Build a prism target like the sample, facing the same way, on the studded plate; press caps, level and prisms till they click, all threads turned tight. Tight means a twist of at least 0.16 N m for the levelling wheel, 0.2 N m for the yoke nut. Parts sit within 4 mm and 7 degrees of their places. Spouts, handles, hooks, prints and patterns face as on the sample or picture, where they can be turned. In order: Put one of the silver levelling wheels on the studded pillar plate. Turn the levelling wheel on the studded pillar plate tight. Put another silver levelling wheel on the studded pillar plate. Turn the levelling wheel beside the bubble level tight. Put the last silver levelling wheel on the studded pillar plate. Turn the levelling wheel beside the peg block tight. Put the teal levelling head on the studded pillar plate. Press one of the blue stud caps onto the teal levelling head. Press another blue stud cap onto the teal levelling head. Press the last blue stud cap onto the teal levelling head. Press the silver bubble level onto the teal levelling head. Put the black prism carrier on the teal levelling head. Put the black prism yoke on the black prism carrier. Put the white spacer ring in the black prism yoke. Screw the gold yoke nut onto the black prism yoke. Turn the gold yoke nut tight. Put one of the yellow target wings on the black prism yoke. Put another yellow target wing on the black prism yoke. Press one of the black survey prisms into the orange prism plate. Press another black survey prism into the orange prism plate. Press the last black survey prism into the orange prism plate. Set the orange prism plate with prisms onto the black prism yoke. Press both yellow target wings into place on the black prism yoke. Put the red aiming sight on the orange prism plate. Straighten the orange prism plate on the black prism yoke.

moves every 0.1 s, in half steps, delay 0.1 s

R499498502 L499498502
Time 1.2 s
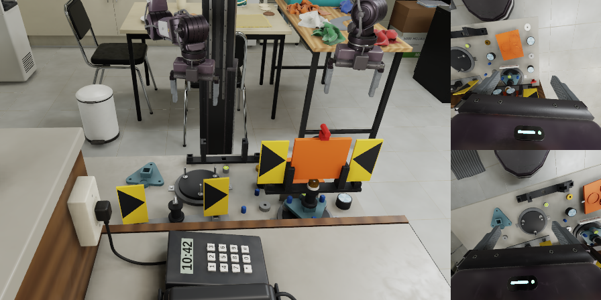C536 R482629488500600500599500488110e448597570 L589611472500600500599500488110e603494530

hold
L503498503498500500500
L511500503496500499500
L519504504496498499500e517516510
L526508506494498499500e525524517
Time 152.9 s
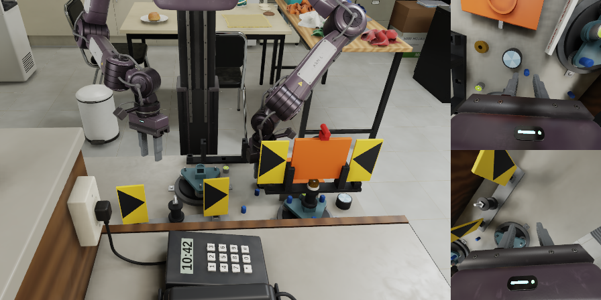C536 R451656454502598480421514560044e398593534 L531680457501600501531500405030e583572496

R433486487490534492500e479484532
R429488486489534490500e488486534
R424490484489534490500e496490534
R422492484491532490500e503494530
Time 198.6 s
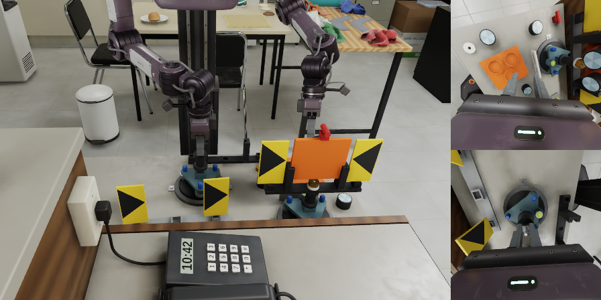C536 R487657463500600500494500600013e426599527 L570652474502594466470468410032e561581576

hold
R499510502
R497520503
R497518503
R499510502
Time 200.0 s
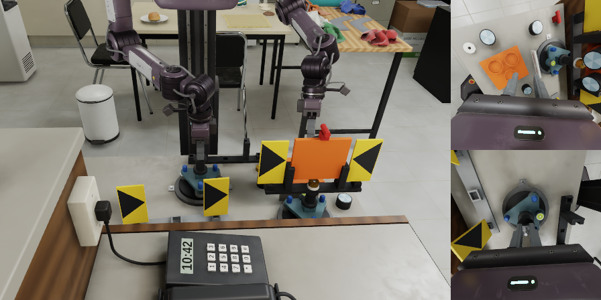C536 R487661463500600500494500600013e424599526 L570652474502594466470468410032e561581576

hold
hold
hold
hold
R498478500500500498523
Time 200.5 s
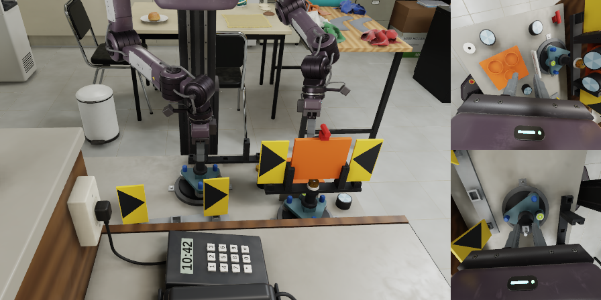C536 R487661463500600500494500600025e424599526 L570652474502594466470468410032e561581576

R499456502
R504436516500500500500
R511428528
R525450552
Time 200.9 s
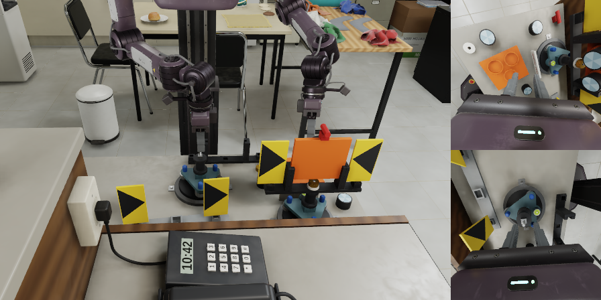C536 R488651465501600500494500600039e427599529 L570652474502594466470468410032e561581576

R534482574
R538510579
R538530579
R534544574
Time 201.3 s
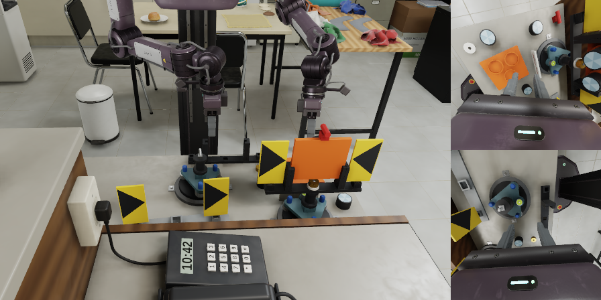C536 R496648480500600500494500600048e425599533 L570652474502594466470468410032e561581576

R534552570
R530556565
R526556557500498500500
R518548539
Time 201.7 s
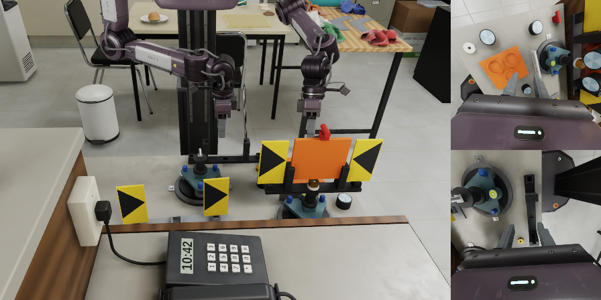C536 R503660495500600500494500600048e420599528 L570652474502594466470468410032e561581576

R510536522
R503518512
R499504504
hold
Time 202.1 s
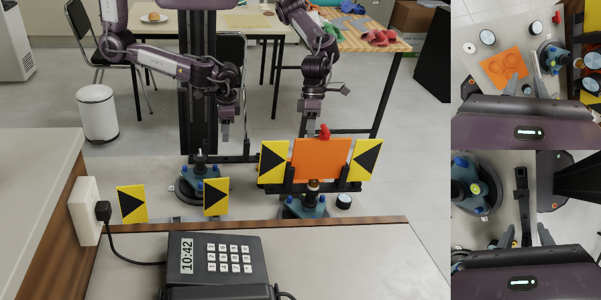C536 R505667500500600500493500600048e420599524 L570652474502594466470468410032e561581576

hold
R504518499
R508540498500502500500
R506560499e515502486
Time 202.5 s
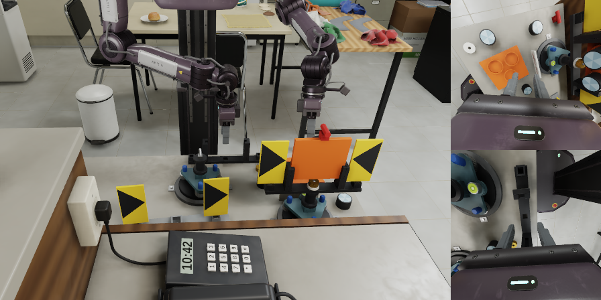C536 R506670499500600500494500600048e421599524 L570652474502594466470468410032e561581576

R500574502
R496572501
R498560500
R499542502
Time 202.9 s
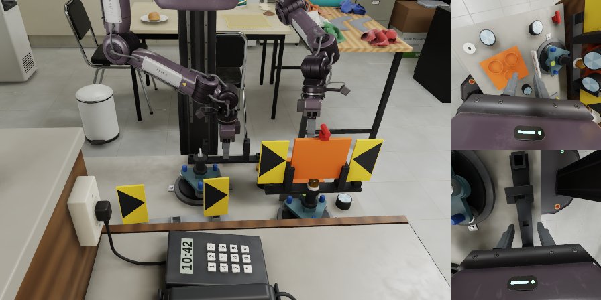C536 R506686499500600500494500600048e424599520 L570652474502594466470468410032e561581576

R498526500
R498512500
R499502502
R499500502
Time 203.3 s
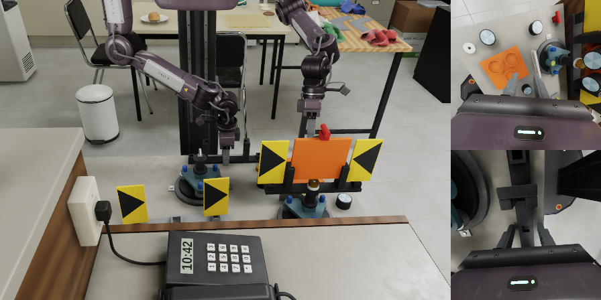C536 R506691499500600500494500600048e427599518 L570652474502594466470468410032e561581576

hold
R499498502500500500460
R499498502500500500460
R499498502500500500460
R498500500
hold
R498498500500500500460
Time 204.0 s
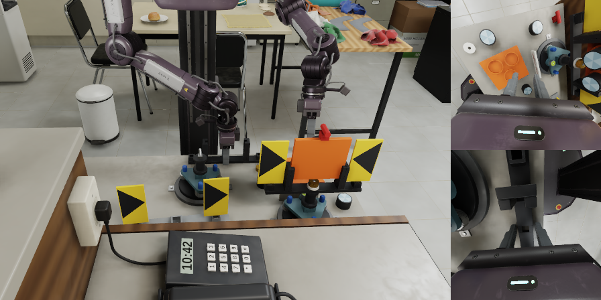C536 R506691499500600500494500600033e427599519 L570652474502594466470468410032e561581576

hold
hold
R500494502
R498474500
R495450495
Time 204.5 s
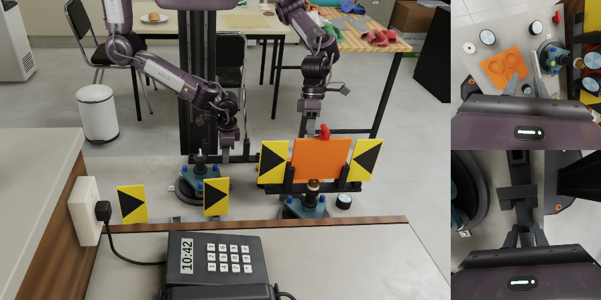C536 R506691499499600500494500600032e427599519 L570652474502594466470468410032e561581576

R485428479
R474414461
R469414448
R465418443500500500500
